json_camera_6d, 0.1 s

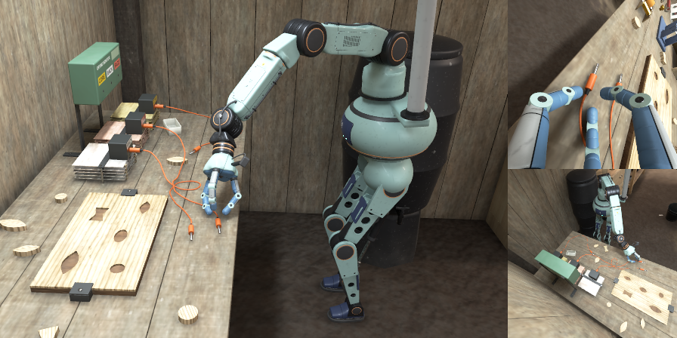R -99 103 1251, -9 92 -37, -95 -19 -25, 32, tips 0 -25 147, 19 11 146, -22 13 148. Base. Camera 1529, 3 -88 -47
{"arm": {"position": [-0.099, 0.103, 1.251], "rotation": [0.298, -0.330, -0.896, -0.950, -0.190, -0.246], "gripper": 0.032, "thumb": [0.000, -0.025, 0.147], "index": [0.019, 0.011, 0.146], "middle": [-0.022, 0.013, 0.148]}, "base": [0.000, 0.000, 0.000]}

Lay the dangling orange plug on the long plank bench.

{"arm": {"position": [-0.099, 0.066, 1.246], "rotation": [0.307, -0.330, -0.893, -0.947, -0.201, -0.251], "gripper": 0.035, "thumb": [0.000, -0.025, 0.147], "index": [0.021, 0.013, 0.146], "middle": [-0.022, 0.013, 0.147]}, "base": [0.000, 0.000, 0.000]}
